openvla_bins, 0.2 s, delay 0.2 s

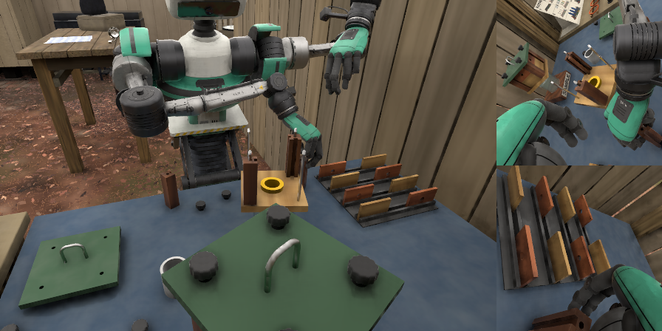R 154 -12 840, -7 91 40, 90 23 -38, 22, tips 15 26 124, 24 64 125, 6 64 125, -10 40 64, -21 40 58. L 232 -200 761, 10 90 42, 64 -38 67, 44, tips 15 -17 124, 24 -76 125, 6 -76 125, -10 -40 66, -21 -39 59. Base. Camera 513, 0 -86 -51

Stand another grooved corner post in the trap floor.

118 105 107 128 124 125 20 128 126 128 129 129 128 128 128 128 128 128 127 129 129 127 128 128 128 128 128 128 117 128 128 128 128 128 128 128 128 128 128 128 128 128 128 128 128 128 128
